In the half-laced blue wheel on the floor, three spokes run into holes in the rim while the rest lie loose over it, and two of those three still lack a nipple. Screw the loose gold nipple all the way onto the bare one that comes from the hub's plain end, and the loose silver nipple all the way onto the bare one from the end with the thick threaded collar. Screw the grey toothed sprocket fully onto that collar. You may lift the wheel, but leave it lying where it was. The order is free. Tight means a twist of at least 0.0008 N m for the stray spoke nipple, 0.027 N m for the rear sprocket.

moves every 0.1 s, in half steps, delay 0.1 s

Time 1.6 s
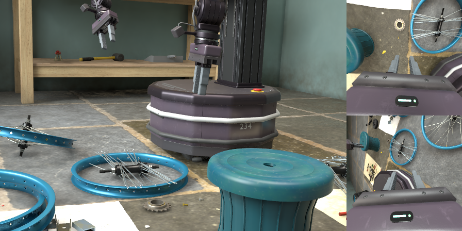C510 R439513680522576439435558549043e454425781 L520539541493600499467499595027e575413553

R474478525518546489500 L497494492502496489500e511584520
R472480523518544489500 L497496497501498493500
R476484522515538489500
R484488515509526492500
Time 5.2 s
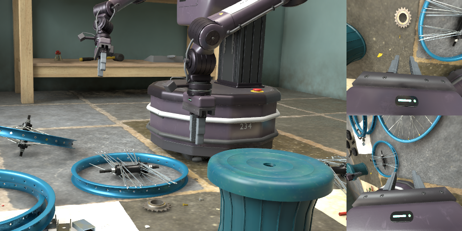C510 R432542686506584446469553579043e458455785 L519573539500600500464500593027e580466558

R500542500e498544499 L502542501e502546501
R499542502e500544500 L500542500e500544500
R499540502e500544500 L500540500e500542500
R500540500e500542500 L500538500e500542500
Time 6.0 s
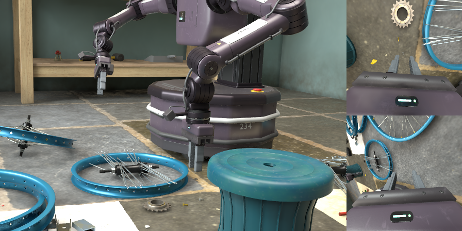C510 R432561687506584446469553579043e458473786 L519592539500600500464500593027e580485558

R502544501e500546500 L500542500e500546500
R500542500e500544500 L500540500e500544500
R500534500e500542500 L500534500e500538500
R500528500e502536501 L500526500e500530497
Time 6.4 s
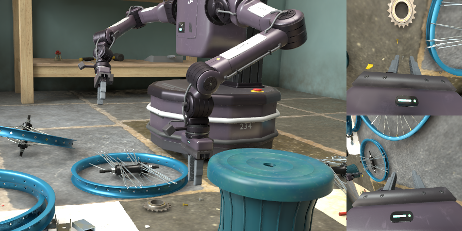C510 R431571686506584446469553579043e458483786 L519602539500600500464500593027e580495558

R500520500e500526500 L500518500e500520497
R500510500e500514500 L500510500
hold
hold
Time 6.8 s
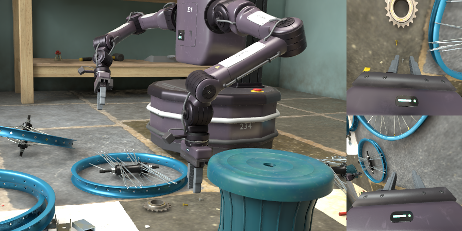C510 R431575686506584446469553579043e459489786 L519606539500600500464500593027e580499557

hold
L500506500
L500510500
L499508502
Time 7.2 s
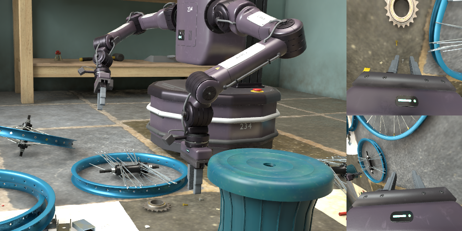C510 R431576686506584446469553579043e459489786 L519607539500600500464500593027e580500558

hold
hold
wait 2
L506508500500498500500
L511516499
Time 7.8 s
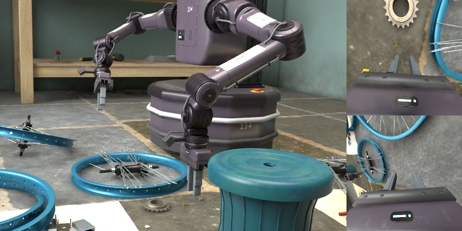C510 R431576686506584446469553579043e459489786 L519608540500600500464500593027e580501558

L514520499500496500500
L511518499
L509516502499498502500
L504512501499498502500
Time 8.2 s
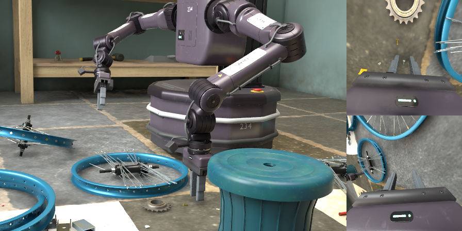C510 R431576686506584446469553579043e459489786 L522612539500600500462500592027e581503559

L501510498
L500510500
L500508500500500500500
hold
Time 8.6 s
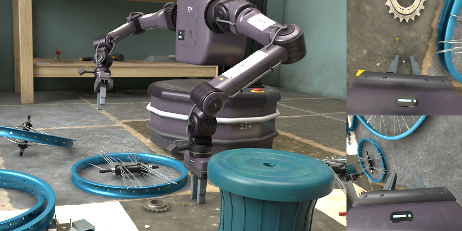C510 R431576686506584446469553579043e459489786 L522614539500600500461500592027e581504559

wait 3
L503504500500500500493
L502500501
L500500500500500500493
L500500500500500500493
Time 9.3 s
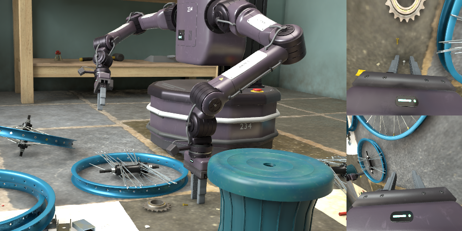C510 R431576686506584446469553579043e459489786 L522614539500600500461500592023e581504559

L500500500499500502493
L502500501500500500494
L500500500500500500495
L501500498500500500497
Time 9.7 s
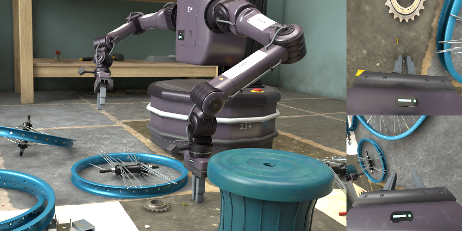C510 R431576686506584446469553579043e459489786 L522614539500600500461500592010e581504559

L500500500500500500497
hold
hold
hold
Le491480489
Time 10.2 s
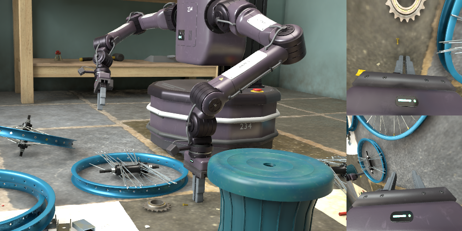C510 R431576686506584446469553579043e459489786 L522614539500600500461500592006e581504559

Le483468483
Le486472485
Le488480490
hold
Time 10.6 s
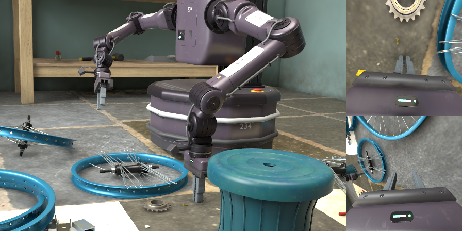C510 R431576686506584446469553579043e459489786 L522614539500600500461500592006e578499557

Le488486492
hold
Le491490495
hold
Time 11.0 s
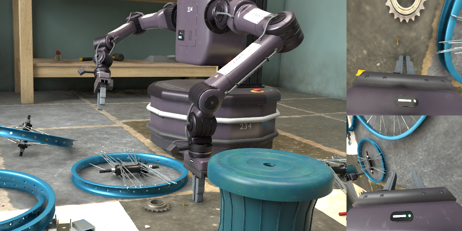C510 R431576686506584446469553579043e459489786 L522614539500600500461500592006e576496555

Le491490495
hold
Le493492496
hold
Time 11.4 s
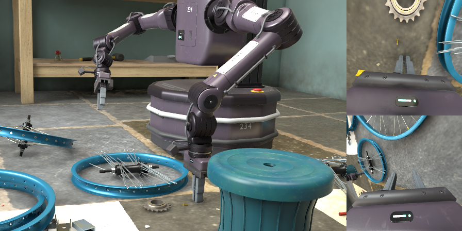C510 R431576686506584446469553579043e459489786 L522614539500600500461500592006e574494554

hold
Le495492496
hold
hold
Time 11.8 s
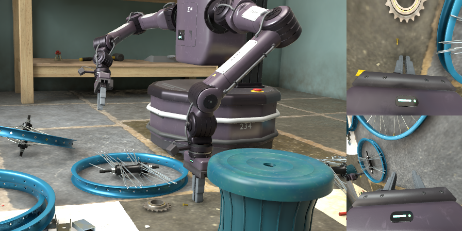C510 R431576686506584446469553579043e459489786 L522614539500600500461500592006e573492553

Le493492496
hold
hold
Le495494496
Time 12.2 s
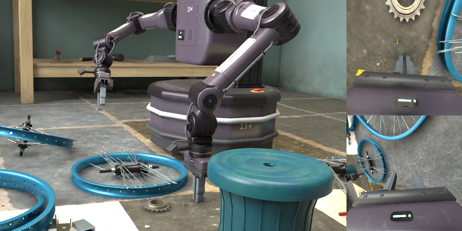C510 R431576686506584446469553579043e459489786 L522614539500600500461500592006e572491553

hold
Le493490496
Le493494496
L502484501
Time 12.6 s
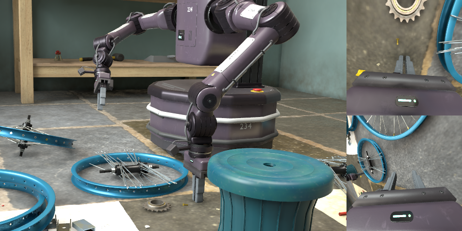C510 R431576686506584446469553579043e459489786 L522614539500600500461500592006e571490552

L500454500
L501432498
L498424499
L497428503500502500500e536486513
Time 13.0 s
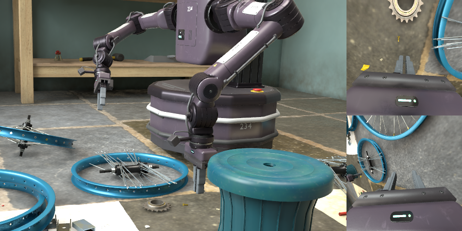C510 R431576686506584446469553579043e458489786 L522605539500600500461500592006e576486553

Re503506500 L494436510500506500500e529496512
L489448522501512498500
L477462536500518497500
L471480549498526496500
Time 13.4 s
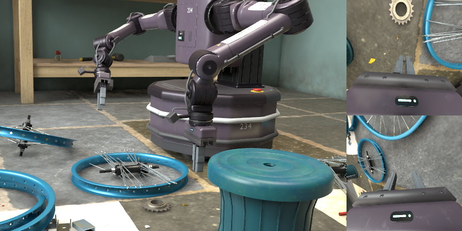C510 R431576686506584446469553579043e459490786 L521591542500600500466500594006e582484556

L465490559498532496500
L461496564500534494500
L460498566501536496500e449510480
L460498568501536496500e442506479
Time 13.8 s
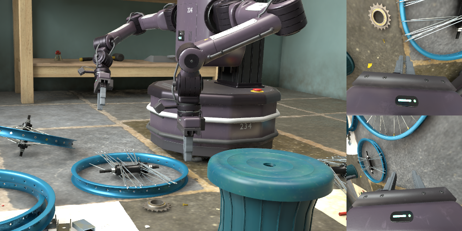C510 R431576686506584446469553579043e459490786 L513589554503600499488502599006e576485554

L458496567498536496500e436506482
L461496567498536496500e430510487
L463498568501536496500e424508490
L461498567502536494500
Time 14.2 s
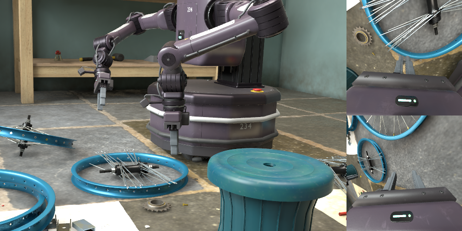C510 R431576686506584446469553579043e459489786 L504588569506600497516502599006e562487550

L458498567502534494500
L460498568501534496500
L460498568501536496500e407506510
L461498567502536494500e399488516
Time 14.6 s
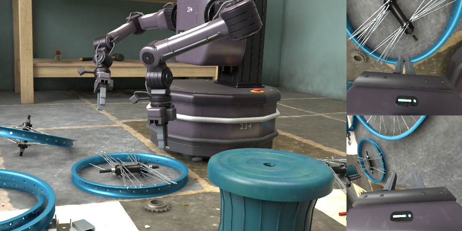C510 R431576686506584446469553579043e459489786 L495588584509599496542500591006e544489550

L460496566502536494500e393478527
L460496566502536494500e398480533
L460498566502534494500e401480542
L461498567502534494500e410488547
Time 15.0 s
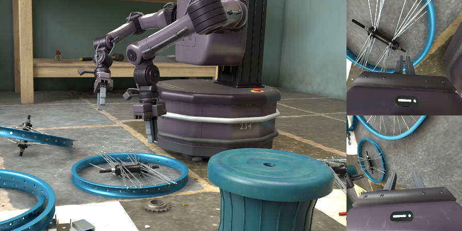C510 R431576686506584446469553579043e459489786 L487588599513599494566496575006e521486555

L458496567502536494500e416496552
L461498567505536494500e422486560
L461498567505534494500e427482561
L464502567504534495500
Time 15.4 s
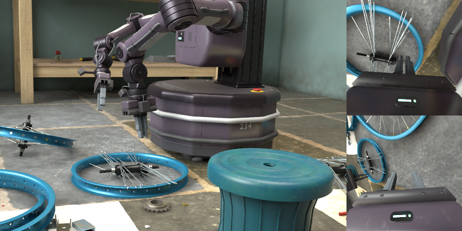C510 R432576686506584446469553579043e459490786 L478587614516598492583491555006e502483567

L474512564504536493500
L482522561505536494500
L490534560505534494500
L497542556505532494500
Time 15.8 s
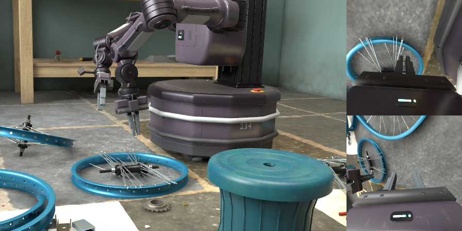C510 R431576686506584446469553579043e459489786 L471590628519598490594485530006e489484581

L504546548504528495500
L507546535504520498500
L507544522503514503500
L508544509e500538513
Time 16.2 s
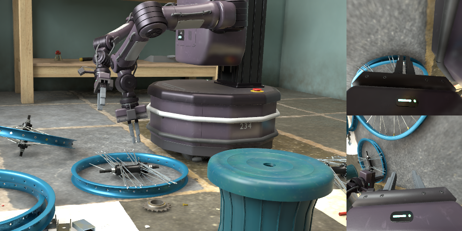C510 R431576686506584446469553579043e459489786 L472600639521597489598480509006e483491592

L510542503500502506500e505536504
L508534497499500507500e507524495
L504520493499500507500e505512494
L502510491499500507500
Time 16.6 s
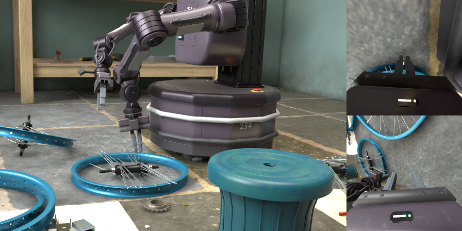C510 R431576686506584446469553579043e459489786 L474609640517598489599484506006e483497593

L502504494500500506500
hold
hold
L498498499
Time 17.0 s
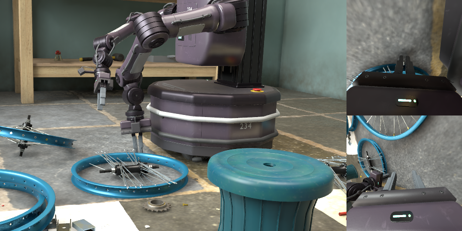C510 R431576686506584446469553579043e459489786 L474611639513598489599487506006e484498592

hold
hold
hold
L499500492499498507500
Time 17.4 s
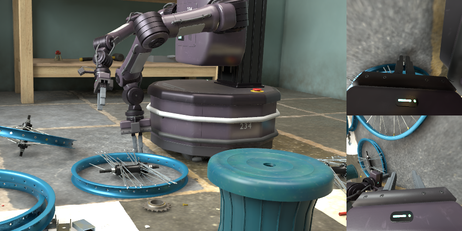C510 R431576686506584446469553579043e459489786 L474611639513598489599487506006e484498592

L499502486498498511500
L499502489499500510500
L499500492499500507500
hold
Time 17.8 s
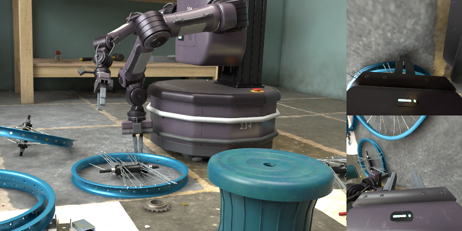C510 R431576686506584446469553579043e459489786 L474611636507599488600494506006e485497589

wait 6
L500500500
hold
hold
hold
L500498497
L501498496
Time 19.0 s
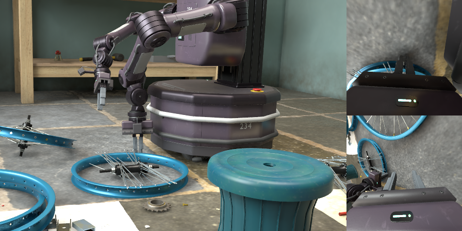C510 R431576686506584446469553579043e459489786 L474611636506599488600495507006e486497589

L501500496
L501500496
hold
L501500496
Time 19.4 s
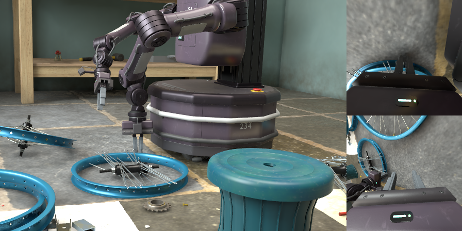C510 R431576686506584446469553579043e459489786 L474611635506599488600495507006e486497588

L500500494
L501500493
L502500491
L502502491500500497500
